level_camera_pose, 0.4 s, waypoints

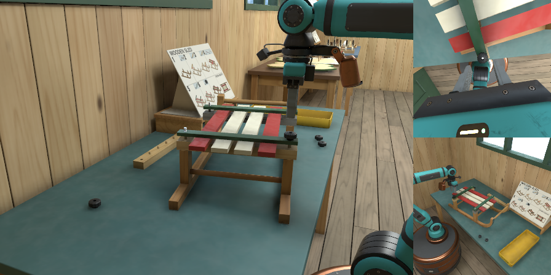R 213 227 865, -1 100 0, 29 0 96, 48. Camera 482, 0 33 95, 100 0 0
R553557466499600500529500596048

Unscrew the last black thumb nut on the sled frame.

R554572466500600500529500596048
